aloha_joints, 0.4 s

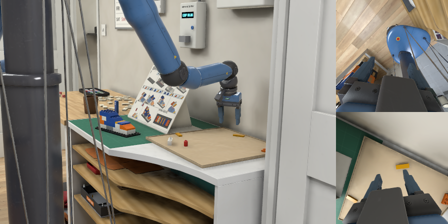R joints 23 29 65 4 -83 -19, 615 -428 76, 21 -2 -98, -7 -100 0, 61. L joints 10 -48 143 0 -100 -10, 134 225 100, -9 -1 -100, 0 -100 1, 94. Torso joints 697. Base. Camera -1097 -796 451, 92 35 -19, 36 -93 1
[0.172, -0.840, 2.498, 0.000, -1.746, -0.172, 1.00, 0.404, 0.514, 1.143, 0.068, -1.454, -0.330, 0.65, 0.697, 0.000, 0.000, 0.000]

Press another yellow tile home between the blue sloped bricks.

[0.175, -0.840, 2.498, 0.000, -1.746, -0.176, 1.00, 0.462, 0.606, 0.917, 0.089, -1.292, -0.359, 0.65, 0.697, 0.000, 0.000, 0.000]
